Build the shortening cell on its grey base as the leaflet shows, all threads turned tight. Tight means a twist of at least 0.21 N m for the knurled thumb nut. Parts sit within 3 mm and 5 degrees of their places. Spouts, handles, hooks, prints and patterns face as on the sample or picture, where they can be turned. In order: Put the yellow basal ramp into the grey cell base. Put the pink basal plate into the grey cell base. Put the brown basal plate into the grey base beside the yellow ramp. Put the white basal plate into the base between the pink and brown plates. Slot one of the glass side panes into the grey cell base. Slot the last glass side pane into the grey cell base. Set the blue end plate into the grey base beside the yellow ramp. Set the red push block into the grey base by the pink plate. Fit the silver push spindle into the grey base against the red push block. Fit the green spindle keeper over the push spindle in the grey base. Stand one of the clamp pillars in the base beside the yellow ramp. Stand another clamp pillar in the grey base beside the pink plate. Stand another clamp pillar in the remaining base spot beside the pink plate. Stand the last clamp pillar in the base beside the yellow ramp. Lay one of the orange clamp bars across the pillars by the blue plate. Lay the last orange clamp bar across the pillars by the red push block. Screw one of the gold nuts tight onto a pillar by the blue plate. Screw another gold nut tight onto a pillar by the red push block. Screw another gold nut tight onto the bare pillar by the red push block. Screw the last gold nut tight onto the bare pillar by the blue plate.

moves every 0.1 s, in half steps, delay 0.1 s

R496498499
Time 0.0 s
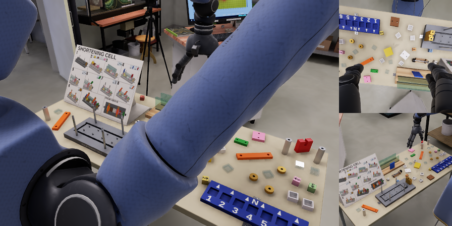C532 R528597460500600500412501547152t500408677i515590678m485590678e565493357

R496494499
R496486499e504492501
R496474499e504478501
R496464499e503468503
R496456499e504464501
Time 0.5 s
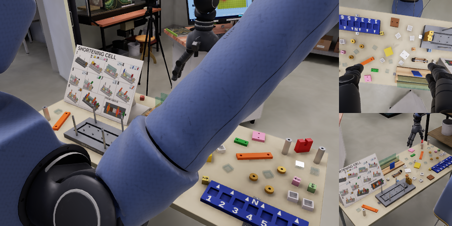C532 R528594460500600500412500547152t500408677i515590678m485590678e565490356

R498446499e500460500
R498446499e500460500
R496454499e501462503
R496458499e503464503
R496458499e503462503
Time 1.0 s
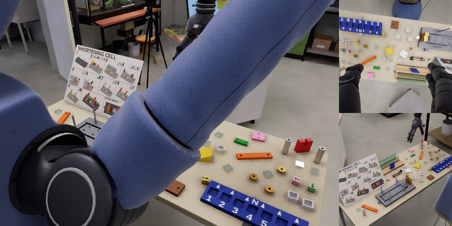C532 R528581460500600499412500547152t500408677i515590678m485590678e565479356

R496458499e504462501
R496454499e504462501
R496454499e504462501
R496456499e503462503
R496456499e503462503
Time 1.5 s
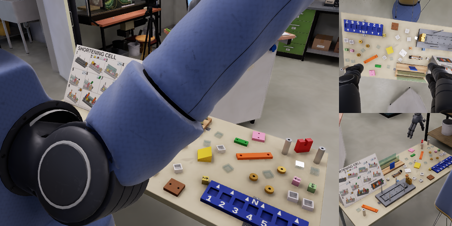C532 R528569460500600499412500547152t500408677i515590678m485590678e565467356

R496458501e503462503
R496458499e503462503
R496454499e502462501
R496456499e502464501
R496460499e504466501
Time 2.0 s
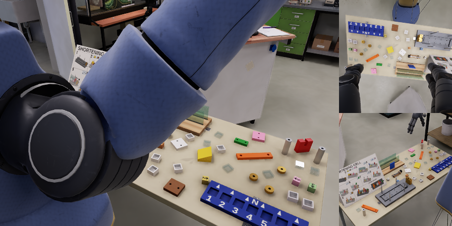C532 R528558460500600499412500547152t500408677i515590678m485590678e564455356

R496462499e505466504
R496466499e507466504
R496476499e507474504
R496488499
hold
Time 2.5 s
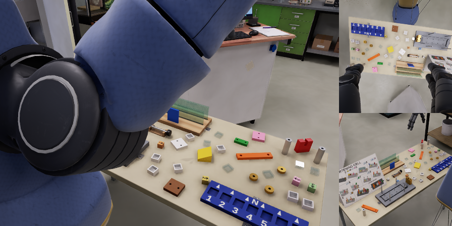C532 R528550460500600499412501547152t500408677i515590678m485590678e565445357

hold
hold
hold
B498502503
B492509516
B482519534
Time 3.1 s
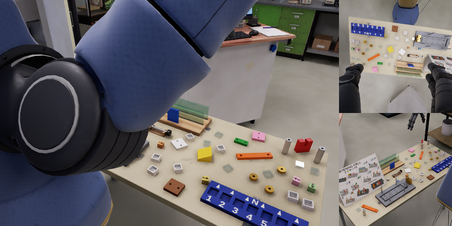C532 R528550460500600500411500546152t500408677i515590678m485590678e564445357

B475527547
B472530552
B475527546
B483519532
hold
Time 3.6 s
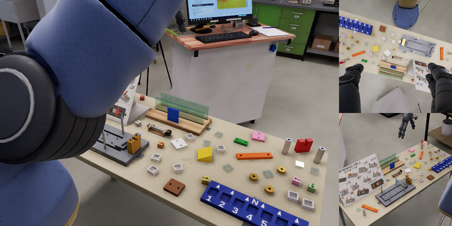C532 R485549472501600499405501531152t500408677i515590678m485590678e540445376

hold
hold
hold
hold
hold
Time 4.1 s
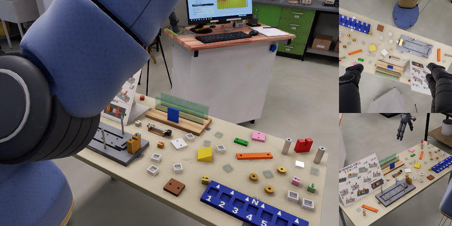C532 R484551473500600499404500529152t500408677i515590678m485590678e538446378

hold
hold
hold
hold
R501506496t500505500i500495500m500495500
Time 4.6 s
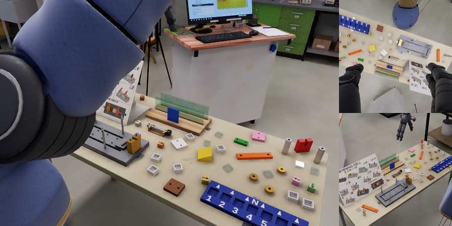C532 R482550473500600500404501529152t500408677i515590678m485590678e538445378

R507514492500498500500t500512500i500488500m500488500
R521534488500496500500i500489500m500489500
R537554485500496500500t500510499i500489499m500489499
R553572480500494500500t500507500i500489500m500489500e548542489
R562582479502494501500t500507500i500489500m500489500e554546485
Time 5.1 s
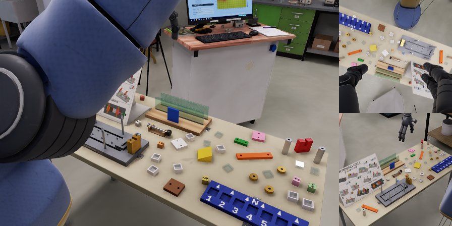C532 R487558471500600499404500527134t500421677i515577678m485577678e543450377

R561590476502494501500t500506500i500488500m500488500e556552485
R562592475500492500500t500506500i500489500m500489500e555556487
R562596475500492500500t500507500i500489500m500489500e553560486
R561596476503494499500t500508500i500489500m500489500e551560486
R560596478503494499500t500509500i500495500m500495500e549560487
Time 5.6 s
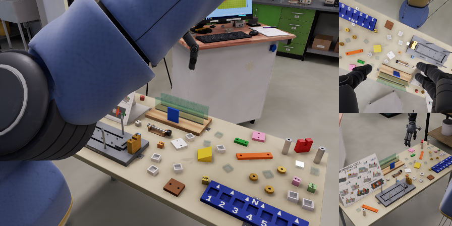C532 R506584465499600499402499520106t500431677i515560678m485560678e557464373

R558596478500494500500t500509500i500496500m500496500e546562488
R558600478500494500500t500509500i500498500m500498500e544564490
R556600479502494501500t500501500i500497500m500497500e539562490
R553600480503494499500t500510500i500488499m500488499e536562493
R551602481503494499500t500503500i500499500m500499500e533564496
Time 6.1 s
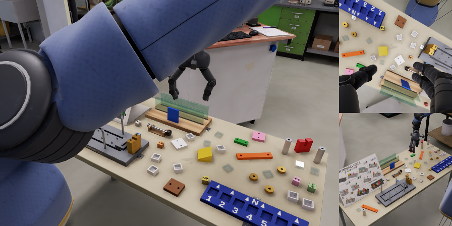C532 R523612459498600499401498514087t500443677i515553678m485553678e569480370

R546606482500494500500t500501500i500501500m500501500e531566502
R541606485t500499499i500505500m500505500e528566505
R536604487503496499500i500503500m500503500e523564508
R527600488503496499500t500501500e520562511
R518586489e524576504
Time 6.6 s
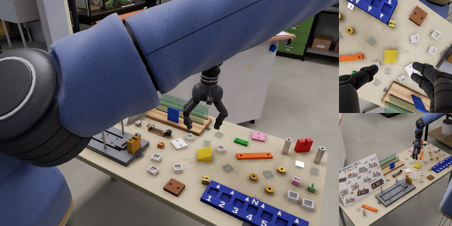C532 R536642455498600499400498509082t500446676i515551678m485551678e576496372

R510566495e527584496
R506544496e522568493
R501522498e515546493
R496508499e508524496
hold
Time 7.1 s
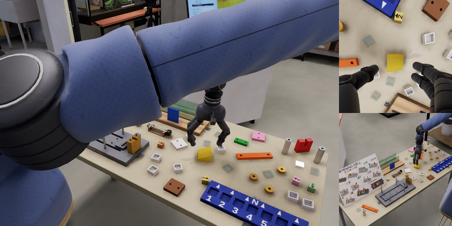C532 R540659454498600499400498508083t500447677i515552678m485552678e581513372

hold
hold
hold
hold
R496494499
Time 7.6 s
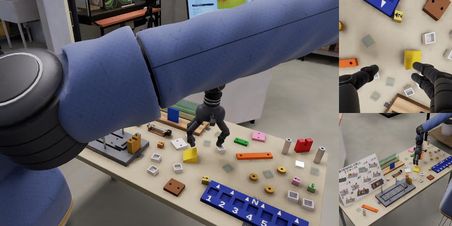C532 R539660453498600500400498508083t500447677i515552678m485552678e582514372

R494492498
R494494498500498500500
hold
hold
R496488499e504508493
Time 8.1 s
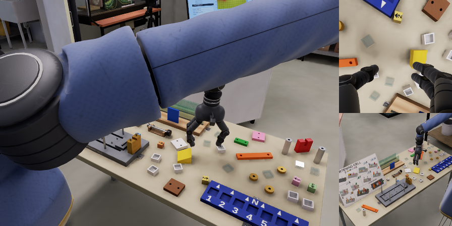C532 R539659453498600500400498508083t500447677i515552678m485552678e582513372

R492480497e506512489
R480474495e508520488
R467472493500498500500e510528489
R455478491e511540493
R446488490500496500500e504544506
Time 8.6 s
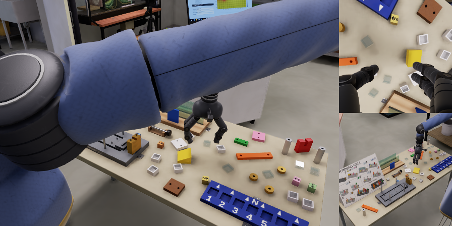C532 R535654453498600500400498507083t500447677i515552678m485552678e583517369

R442498491e499530516
R442506491500496500500
R448514491
R461520491500498500500
R477520494500498500500
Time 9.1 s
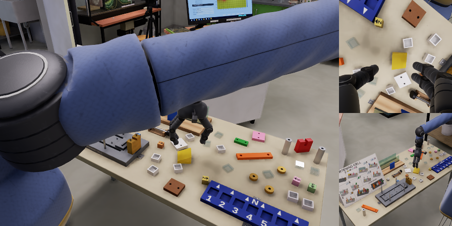C532 R521655450499600500400499504083t500447677i515552678m485552678e583523374

R489516496
R496508499
hold
hold
hold
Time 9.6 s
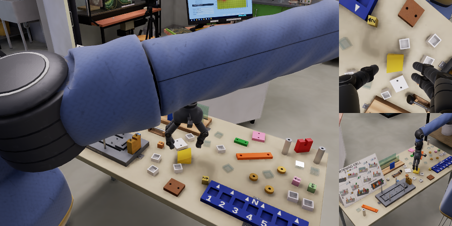C532 R518659450499600500400499503083t500447677i515552678m485552678e582525376

R496512499
R494528498
R494542498e502544505
R496550499e502556505
R499544497e501542504
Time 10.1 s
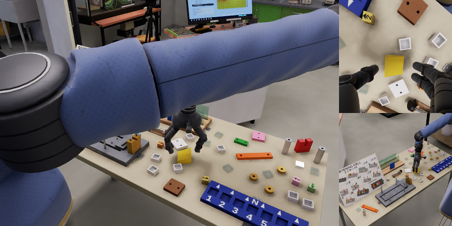C532 R517665450499600499400499503083t500447677i515552678m485552678e582530378

R499532497e498526506
R496524499
R496518499
R499510497
hold
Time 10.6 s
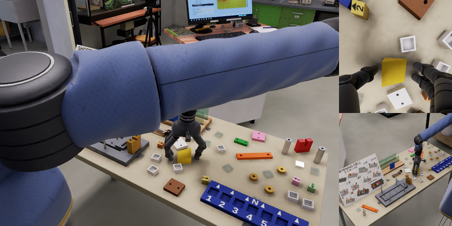C532 R518675450499600500400499503082t500447677i515552678m485552678e582537379

R498500499500500500500
Rt500499500
Rt500504500i500496500m500496500
R499502497t500512500i500488500m500488500
hold
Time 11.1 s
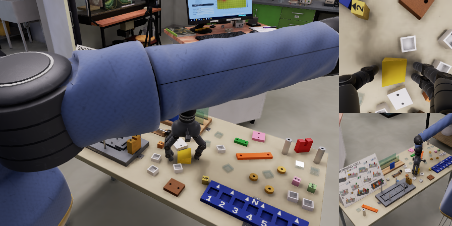C532 R518675450500600500400500503082t500447677i515552678m485552678e582537380

Rt500512500i500488500m500488500
Rt500512500i500489500m500489500
Rt500511500i500495500m500495500
Rt500505500i500495500m500495500
Rt500501500i500499500m500499500
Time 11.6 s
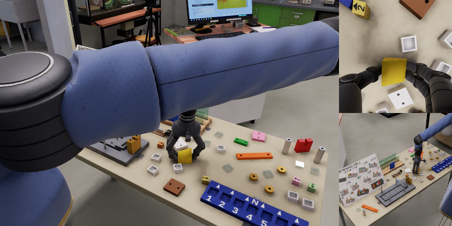C532 R518675450500600500400500503053t500460677i515536678m485535678e582537380

Rt500506499i500495499m500495499
Rt500511497i500492498m500492498
Rt500515497i500490498m500490498
Rt500514497
Rt500514497
Ri500491498m500491498
hold
R496492499
R494476498
R490448499499496502500
R482422502500490500500
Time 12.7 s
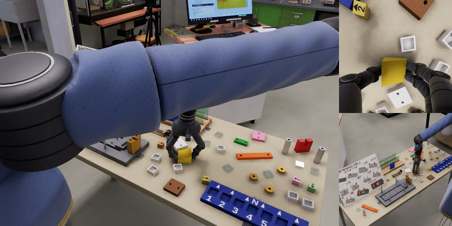C532 R518673450499600499400499503050t500461676i515534678m485534678e582536379

R464402511500478500500e490448509
R449396519500468500500e481438525
R430402527498454499500
R415418532498444499500
R405438535500438500500
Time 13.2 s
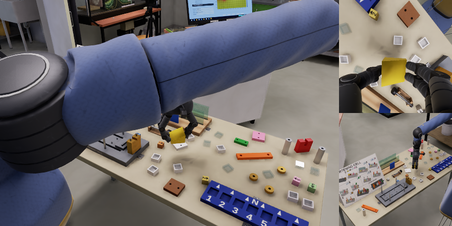C532 R509651453499600500401499483050t500461676i515534678m485534678e578522384

R401452536500434500500e445462581
R399464535500432500500e440464583
R401474536500434500500e439474580
R402482534500436500500e437484578
R406488533500438500500e437486572
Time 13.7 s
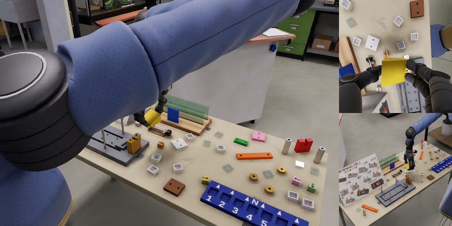C532 R481637464500600499434499425050t500461676i515534678m485534678e562511406

R411492531499440502500e435488567
R414494530499444502500e437490561
R414498530502444501500e435494560
R411500533502440501500e428496562
R405502535502438501500e420494561
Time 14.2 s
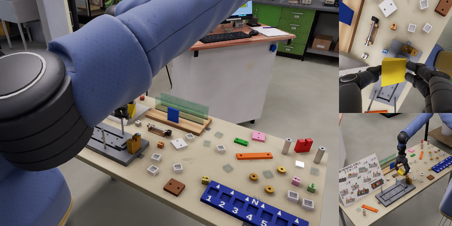C532 R456636473500600498486498401050t500461676i515534678m485534678e542507426

R401508536502436501500
R401512536500434500500
R399518535500432500500
R399528535502434501500e405510554
R405538535502436501500e405514550
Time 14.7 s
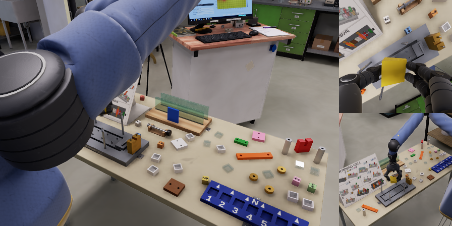C532 R429640484502600498547497412050t500461676i515534678m485534678e516506444

R415556532502442501500e412530546
R425570527501450503500e423544541
R449574519502466501500
R471566511502480501500
R487548502
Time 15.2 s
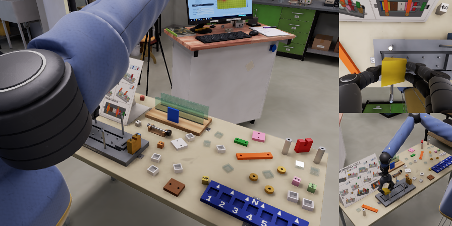C532 R408656492503600498584497445050t500461676i515534678m485534678e492514456

R496526499502498501500
R501510498
hold
hold
hold
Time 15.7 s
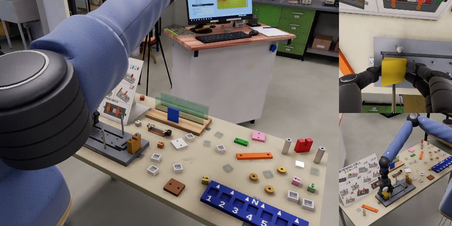C532 R407664492502600499586498449050t500461676i515534678m485534678e490519457

R498506499501500503500
R501514498503502503500
R503514499
R501510498502500501500
R497510497
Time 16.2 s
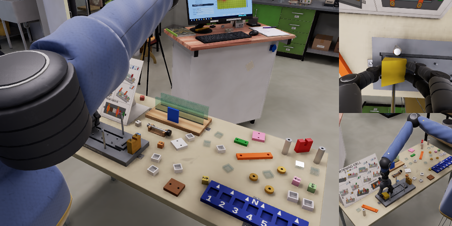C532 R407667492500600500585500448050t500461676i515534678m485534678e492521457

R496508499
R498504499
hold
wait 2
Rt500507499i500495499m500495499
Rt500501500i500499500m500499500
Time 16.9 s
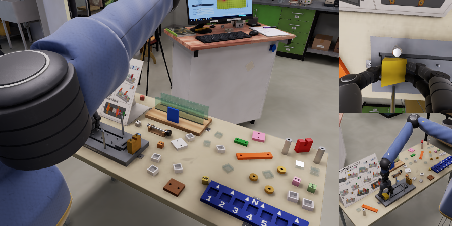C532 R407669492500600500586500448050t500461676i515534678m485534678e492523457

Rt500498500i500502500m500502500
Rt500497500i500503500m500503500
Rt500497500i500504500m500504500
Rt500494500i500508500m500508500
Rt500496500
Rm500506500
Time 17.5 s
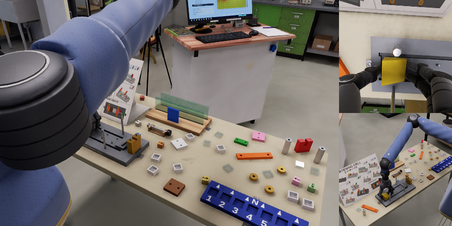C532 R407668492500600500586500448062t500456677i515541678m485540678e492523457

hold
Ri500502500
R496494499
R498486499i500502500m500502500
R499480497m500501500
R497474497
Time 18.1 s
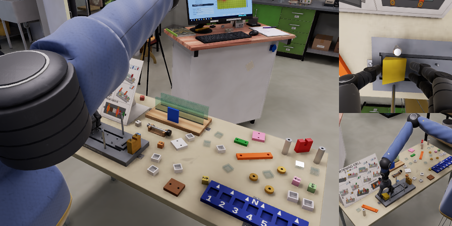C532 R407667492500600501586500448067t500454677i515545678m485545678e492522457

R497478497
R496488499
hold
hold
hold
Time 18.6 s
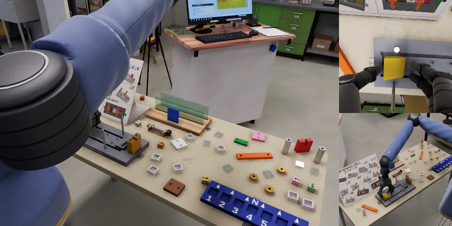C532 R407664492500600500586500448068t500454677i515545678m485545678e493520457

hold
R499486497t500495500i500504500m500504500
R499472497t500492500i500507500m500508500
R504450499500504500500m500507500e508466490
R513430498500508500500
R533414496498514499500
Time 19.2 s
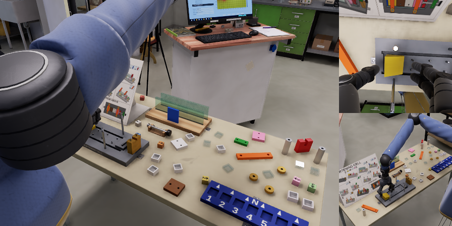C532 R408658492500600501585500447080t500448677i515550678m485551678e494515455

R556410496498524499500
R581424498500534500500
R599444496500542500500e586474453
R609466495498548499500e591488451
R620480496498552499500e591502449
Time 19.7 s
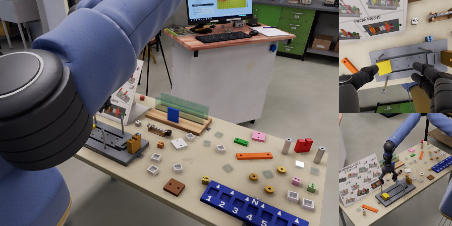C532 R426637492500600501568501427082t500447677i515551678m485552678e513503444

R621492497498552499500e590510446
R622496495498552499500e586514445
R620498495498554499500e583518444
R622496495499554497500e580516441
R622498495501552498500e574516439
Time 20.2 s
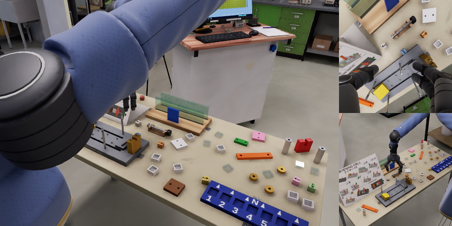C532 R460635491500600500524500403082t500447677i515551678m485552678e538504429

R622498495501552498500e570516437
R622496495498554499500e566518438
R621496497498552499500e561518438
R621498497501552498500e554518442
R624498496501554498500e552522442
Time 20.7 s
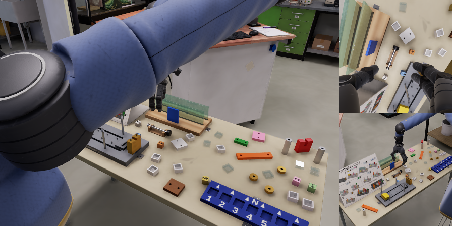C532 R495635490499600499474499404082t500447677i515551678m485552678e558508411

R623498493499554497500e547520444
R620500495499552497500e538518452
R620500496501552498500e535520453
R620500496501552498500e532522456
R624504496501552498500e528524461
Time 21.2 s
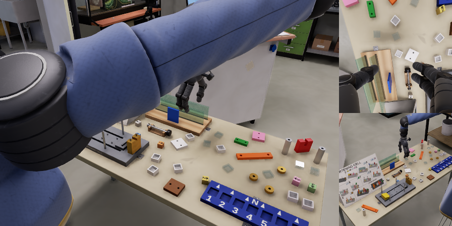C532 R530635489499600499430499429082t500447677i515551678m485552678e570513395

R622506495500552500500e524526468
R622508495500554500500e520526473
R620512495501552498500e515524480
R620516495499552497500
R617520498501552498500
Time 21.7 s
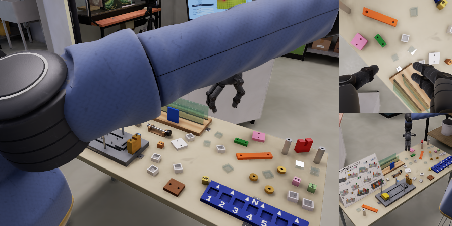C532 R565638488498600499404498473082t500447677i515551678m485552678e577518385

R615528497501550498500
R611538496501548498500
R601550496501544498500e495540520
R584560497501536496500
R556562498501526496500
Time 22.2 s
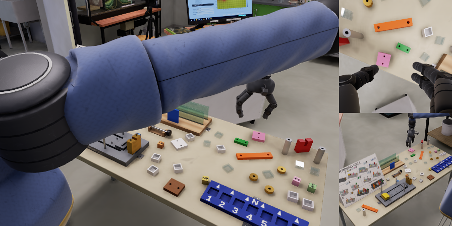C532 R597649488497600499402498520082t500447677i515551678m485552678e578528385

R534558499501516498500
R515542501
R500522500
R494506498
R494500498501500498500
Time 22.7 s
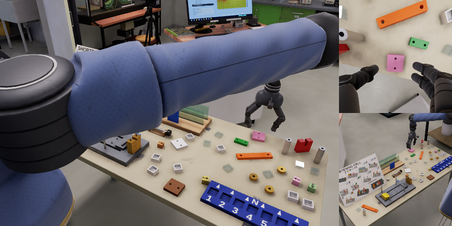C532 R606662488498600499406498533082t500447677i515551678m485552678e577536388

hold
hold
R496516499t500504500i500496500m500496500
R497534497500502500500t500512500i500488500m500488500
R497540497t500512500i500488500m500488500
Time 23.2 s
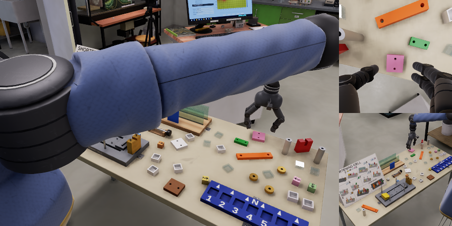C532 R606664488499600500406499533081t500447677i515551678m485551678e577538389

R498538499t500512500i500488500m500488500
R496534499t500502500i500499500m500499500
R496522499t500504500i500497500m500497500
R497510497t500503500i500497500m500497500
Rt500505500i500495500m500495500
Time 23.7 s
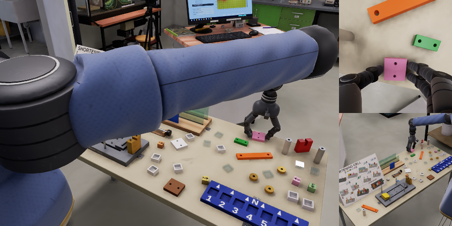C532 R606675488499600499406499534057t500460676i515539678m485540678e577544391

Ri500495500m500495500
Rt500502500i500499500m500499500
Rt500507499i500496499m500496499
Rt500512497i500493498m500493498
Rt500514497i500491498m500491498
Rt500514497i500491498m500491498
hold
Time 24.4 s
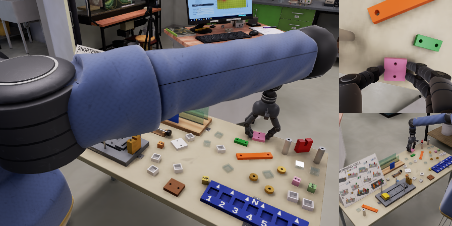C532 R606675487500600499406500534050t500462676i515535678m485535678e576544391

hold
R494490498
R494476498e500492506
R492446497e500472500
R485420495e503464492
R468400493
R449394493499502497500
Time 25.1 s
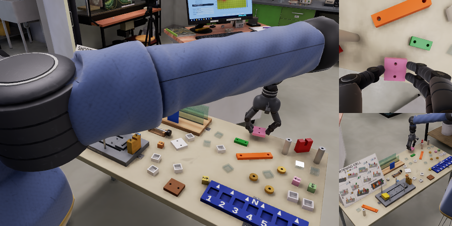C532 R605668488499600500406499534050t500463676i515535678m485535678e578537388

R427404492
R406416491498502499500
R394432489498504499500e500470494
R383446490496504499500e492464504
R375458489496504499500e487458513
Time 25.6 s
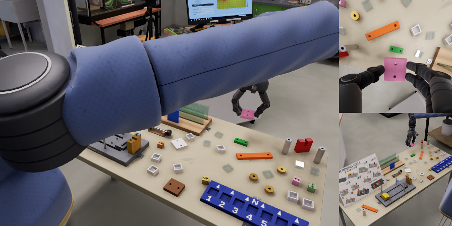C532 R584642485501600500407501536050t500463676i515535678m485535678e581525380

R373466488496504499500e485464518
R374472486497504497500e483472526
R372482486497504497500e476466534
R371486488498504499500e471464541
R367488486498504499500e472478543
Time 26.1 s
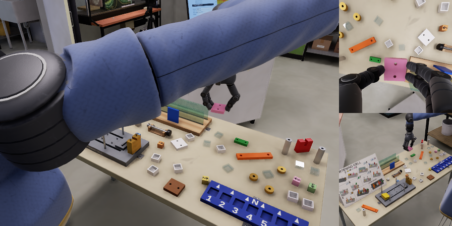C532 R551634482505600499408505540050t500463676i515535678m485535678e576514384

R367492486498504499500e474492546
R367496486496504499500e466490556
R371496488496506499500e451466564
R371496488496506499500e446466566
R370496485498504499500e448486565
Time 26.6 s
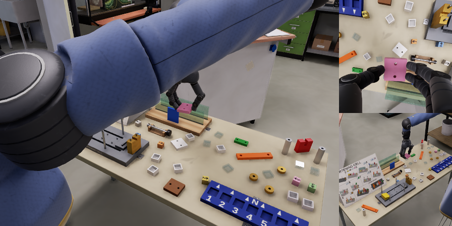C532 R515632478508600497410508544050t500463676i515535678m485535678e566506398

R372498486499504497500e448498567
R374498486499504497500e442500571
R374498486498504499500e436500571
R369498487496504499500e431500572
R369498487496504499500e424504573
